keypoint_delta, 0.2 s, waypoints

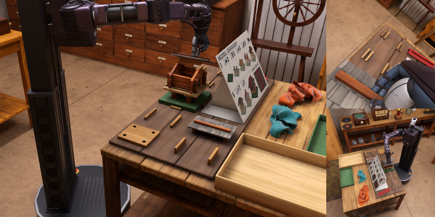R 156 562 1495, -27 91 -31, 44 40 80, 9, tips 12 26 104, 20 47 105, 6 48 105, -9 36 47, -18 35 43. Base. Camera 778, 1 49 87, 100 -3 0

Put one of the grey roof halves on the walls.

R495510505516506503509498489t501512497i498493497m500495498r500500500l500500500
